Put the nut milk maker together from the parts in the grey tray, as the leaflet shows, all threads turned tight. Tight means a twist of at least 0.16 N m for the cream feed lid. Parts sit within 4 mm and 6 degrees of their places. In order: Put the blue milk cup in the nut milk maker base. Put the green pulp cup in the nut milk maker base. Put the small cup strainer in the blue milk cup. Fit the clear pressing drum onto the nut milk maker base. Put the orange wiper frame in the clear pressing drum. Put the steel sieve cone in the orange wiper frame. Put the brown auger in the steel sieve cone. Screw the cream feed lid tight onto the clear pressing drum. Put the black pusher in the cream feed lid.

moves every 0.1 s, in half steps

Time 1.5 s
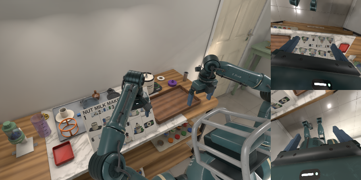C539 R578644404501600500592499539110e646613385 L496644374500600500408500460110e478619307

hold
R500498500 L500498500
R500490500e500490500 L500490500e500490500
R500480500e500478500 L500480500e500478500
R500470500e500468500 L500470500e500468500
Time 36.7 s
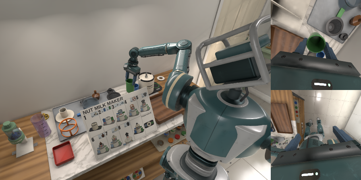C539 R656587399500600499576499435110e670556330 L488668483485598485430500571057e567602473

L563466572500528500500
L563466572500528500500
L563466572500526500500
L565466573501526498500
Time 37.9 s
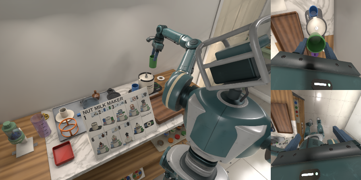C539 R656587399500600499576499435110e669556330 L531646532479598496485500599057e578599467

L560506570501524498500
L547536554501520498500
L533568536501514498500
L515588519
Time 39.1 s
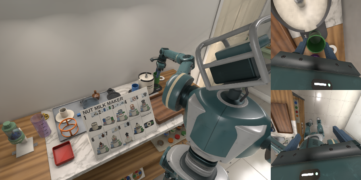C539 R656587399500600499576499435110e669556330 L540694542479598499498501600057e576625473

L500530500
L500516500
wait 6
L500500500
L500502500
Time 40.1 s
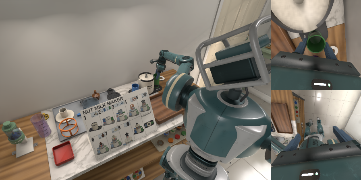C539 R656587399500600499576499435110e669556330 L540697543479598499498500600057e575627473

L498506499
L497506500
L497506500
L500508500
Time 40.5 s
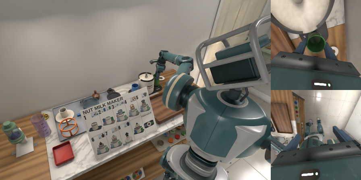C539 R656587399500600499576499435110e669556330 L539698543479598499498500600057e575628473

L500510500
L500510500
L500508500
L500508500
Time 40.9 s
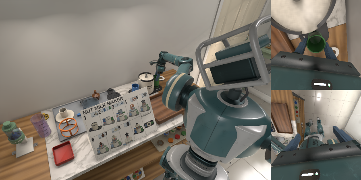C539 R656587399500600499576499435110e669556330 L539700543479598499499500600057e575629473

L500510500
L500510500
L500508500e497498500
L500508500
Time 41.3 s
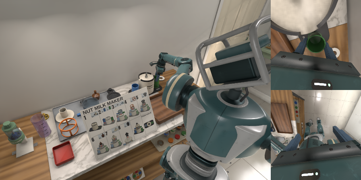C539 R656587399500600499576499435110e669556330 L539702543479598499498500600057e574630474

L500508500
L500510500
L500510500
L500500500
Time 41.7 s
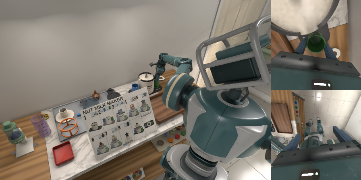C539 R656587399500600499576499435110e670556330 L539703542479598500498500600057e574631474

hold
hold
hold
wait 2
L500500500500500500511
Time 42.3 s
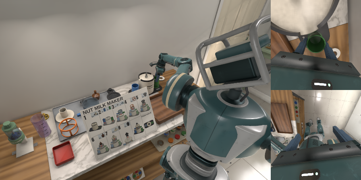C539 R656587399500600499576499435110e670556330 L539703542479598499499500600057e574630474

hold
hold
hold
hold
hold
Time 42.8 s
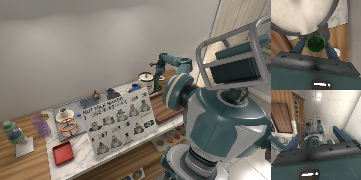C539 R656587399500600499576499435110e670556330 L539703542479598499499500600068e574630474

L500480500
L500456500
L500432500
L500418500
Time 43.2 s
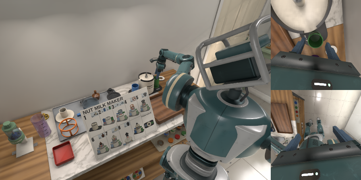C539 R656587399500600499576499435110e670556330 L539692542479598500499500600068e576625473

L500416500
L500424500
L500436500
L500450500
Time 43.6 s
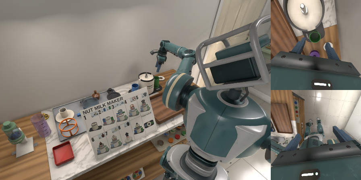C539 R656587399500600499576499435110e670556330 L539676542479598500498500600068e577616472

L500464500
L500476500
L500488500
hold
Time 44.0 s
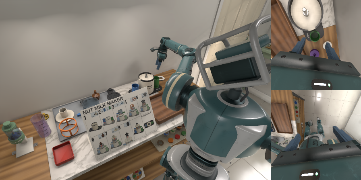C539 R656587399500600499576499435110e670556330 L539671542479598499498500600068e577613472

hold
hold
B497501500
B486504500
B472509500
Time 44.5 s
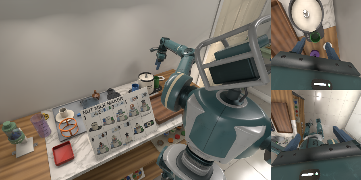C539 R654587398500600499576499435110e668556329 L537672541478598499498501600068e575613471

B459513500
B450516500
B446517500
B447517500
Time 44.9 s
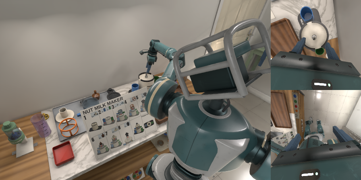C539 R633587385500600499576499435110e649556317 L516672528479598499498500600068e556613459

B452515500
B460512500
B473508500
B487504500
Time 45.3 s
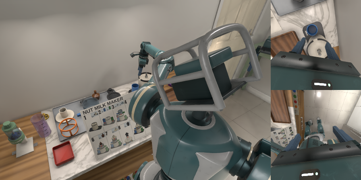C539 R618586375501600500576499435110e633556307 L502671519479598500498500600068e540613449

hold
hold
hold
hold
